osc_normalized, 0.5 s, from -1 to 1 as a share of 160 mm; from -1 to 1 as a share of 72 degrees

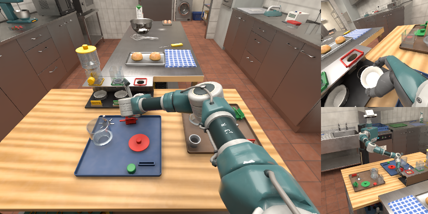R 749 -279 63, 80 -4 -60, -10 -99 -6, 67, tips 15 4 124, 23 88 125, 6 84 125, -10 43 56, -22 41 51. Base. Head -30 41. Camera 127 -46 577, 65 -38 -66, -50 -86 0

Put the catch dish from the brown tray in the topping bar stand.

[0.277, -0.168, -0.063, 0.000, 0.000, 0.000, -0.10, 0.000, 0.000, 0.000, 0.000, 0.000, 0.000, 0.000, 0.000, 0.000, 0.000, 0.000, 0.000, 0.000, 0.000, 0.000, 0.000, 0.000, 0.000, 0.000, 0.000]
